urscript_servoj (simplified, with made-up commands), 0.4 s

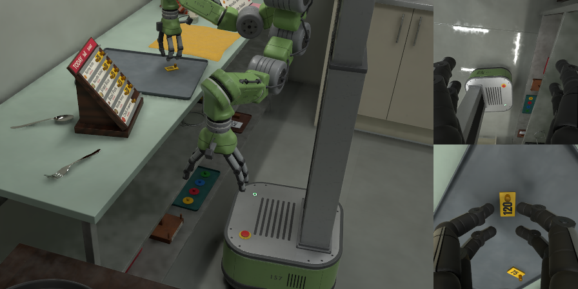R joints -6 -1 49 67 114 155 -12, 519 -154 64, 0 0 -100, -66 75 0, 28, tips 18 -22 146, 18 22 147, -18 22 146, -18 -22 146. L joints 75 -20 79 55 119 149 -140, 186 583 90, 0 0 -100, 100 -8 0, 126, tips 18 74 147, 18 -74 147, -18 -74 147, -18 74 147. Torso joints 651. Base. Camera -12 1671 927, 15 -82 -56, -98 -21 4
right: servoj([-0.0999, -0.0101, 0.8559, 1.1712, 1.9894, 2.6999, -0.2062])
right: rq_move(197)
right: set_thumb([0.018, -0.022, 0.146])
right: set_index([0.018, 0.022, 0.147])
right: set_middle([-0.018, 0.022, 0.146])
right: set_ring([-0.018, -0.022, 0.146])
left: servoj([1.3059, -0.3541, 1.3728, 0.9605, 2.0759, 2.6037, -2.4518])
left: rq_move(0)
left: set_thumb([0.018, 0.074, 0.147])
left: set_index([0.018, -0.074, 0.147])
left: set_middle([-0.018, -0.074, 0.147])
left: set_ring([-0.018, 0.074, 0.147])
set_torso([0.651])
set_base([0.000, 0.000, 0.0000])

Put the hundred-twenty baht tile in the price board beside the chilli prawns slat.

right: servoj([-0.1031, 0.0117, 0.7242, 1.2399, 2.0777, 2.5947, -0.1058])
right: rq_move(230)
right: set_thumb([0.018, -0.014, 0.146])
right: set_index([0.018, 0.014, 0.147])
right: set_middle([-0.018, 0.015, 0.146])
right: set_ring([-0.018, -0.015, 0.146])
set_base([0.000, 0.000, 0.0001])
